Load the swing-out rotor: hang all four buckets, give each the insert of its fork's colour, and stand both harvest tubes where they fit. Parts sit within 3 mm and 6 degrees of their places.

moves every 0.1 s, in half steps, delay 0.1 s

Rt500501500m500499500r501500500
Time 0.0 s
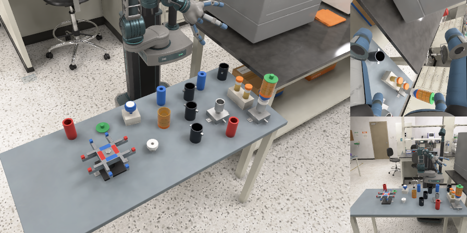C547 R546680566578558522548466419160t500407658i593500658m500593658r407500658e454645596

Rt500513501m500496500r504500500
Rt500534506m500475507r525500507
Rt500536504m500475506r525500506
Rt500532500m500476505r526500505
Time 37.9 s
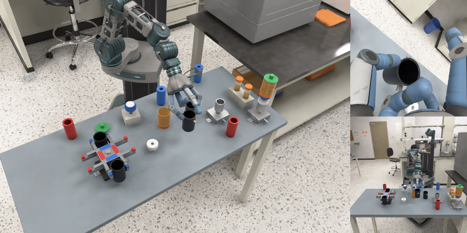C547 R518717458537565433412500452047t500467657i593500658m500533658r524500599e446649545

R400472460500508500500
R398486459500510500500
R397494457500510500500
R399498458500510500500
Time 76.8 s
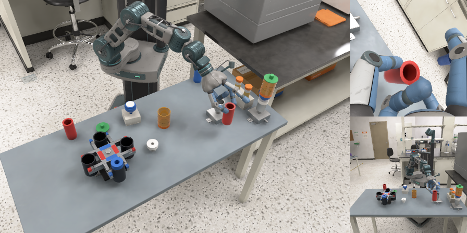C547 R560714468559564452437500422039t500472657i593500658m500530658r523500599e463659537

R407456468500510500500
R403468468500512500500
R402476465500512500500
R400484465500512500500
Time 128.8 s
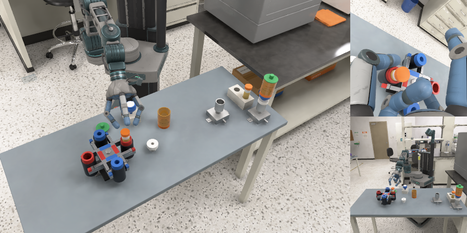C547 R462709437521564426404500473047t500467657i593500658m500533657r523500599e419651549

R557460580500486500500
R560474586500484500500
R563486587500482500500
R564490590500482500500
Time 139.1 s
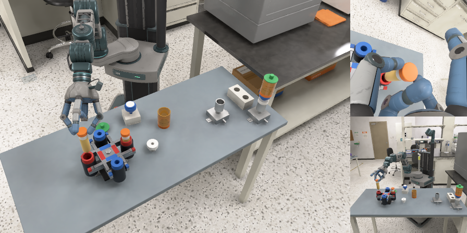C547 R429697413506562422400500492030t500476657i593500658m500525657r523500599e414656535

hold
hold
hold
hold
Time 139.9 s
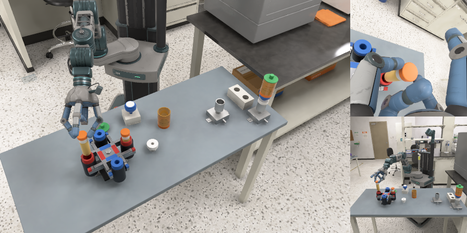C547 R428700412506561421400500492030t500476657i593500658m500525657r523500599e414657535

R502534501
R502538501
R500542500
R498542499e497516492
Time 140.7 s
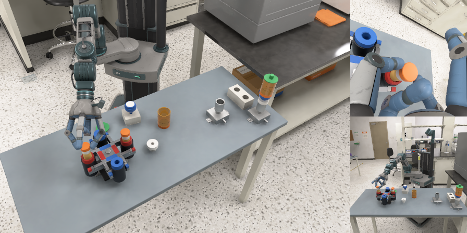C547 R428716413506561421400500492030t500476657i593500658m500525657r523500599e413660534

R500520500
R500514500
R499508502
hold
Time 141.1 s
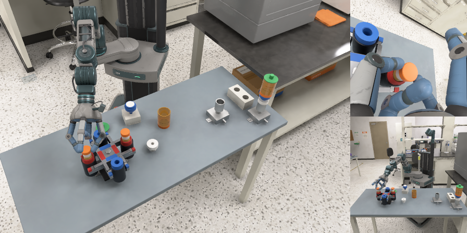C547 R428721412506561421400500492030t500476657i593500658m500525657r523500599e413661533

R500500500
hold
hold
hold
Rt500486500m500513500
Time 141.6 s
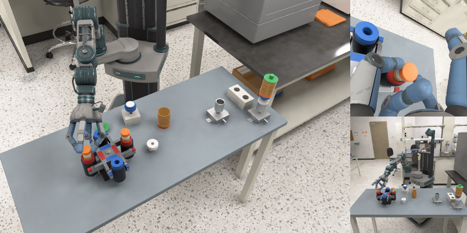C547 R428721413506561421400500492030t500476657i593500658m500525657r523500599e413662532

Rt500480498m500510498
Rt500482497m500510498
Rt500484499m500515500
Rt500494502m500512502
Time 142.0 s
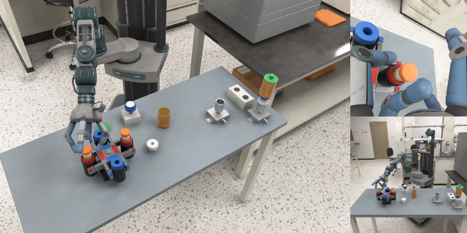C547 R428721412506561421400500492060t500457655i593500658m500535656r523500599e413662532

Rt500499503m500508502
Rt500503502m500502501
hold
hold
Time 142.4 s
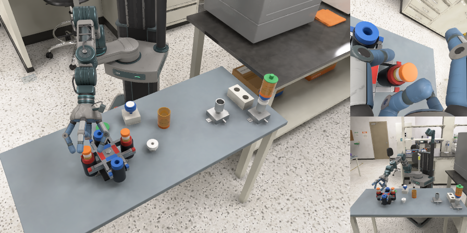C547 R428721412506561421400500492072t500454658i593500658m500545658r523500599e413662532

hold
R500480500
R501456503
R502436512
R501430524
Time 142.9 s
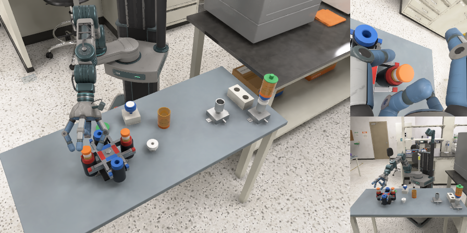C547 R428716413506561421400500492072t500454658i593500658m500545658r523500599e413660533

R501430548
R504438573
R507452587
R508468590
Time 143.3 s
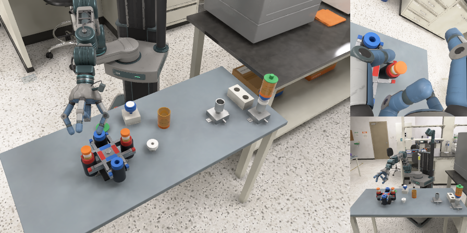C547 R429702422506561421400500492072t500454658i593500658m500545658r523500599e412654544

R505480582
R503486571
R503490555
R505492541
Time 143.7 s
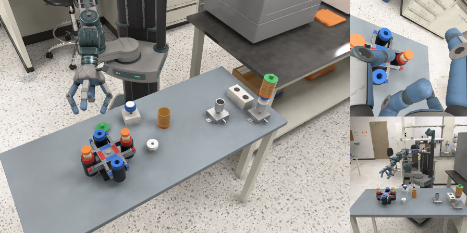C547 R430697440506560421400500492072t500454658i593500658m500545658r523500599e409648560

R502496522
hold
hold
hold
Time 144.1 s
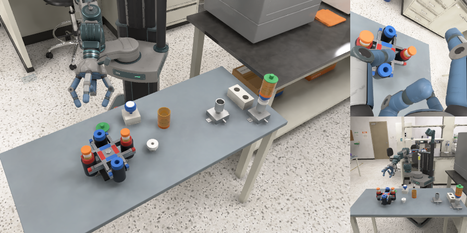C547 R431696445506561421400500492072t500454658i593500658m500545658r523500599e408647565

hold
hold
hold
hold
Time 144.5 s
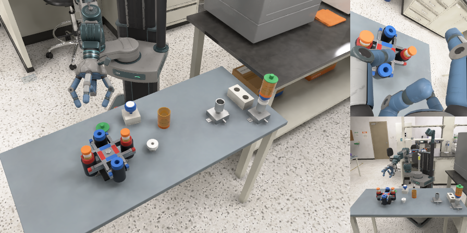C547 R431696445506561421400500492072t500454658i593500658m500545658r523500599e408647565

hold
hold
hold
hold
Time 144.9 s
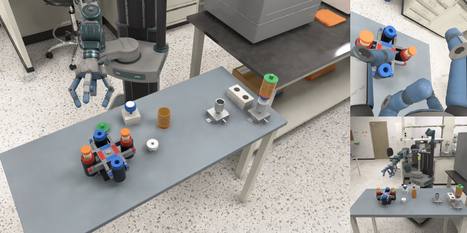C547 R431696445506561421400500492072t500454658i593500658m500545658r523500599e408647565

done
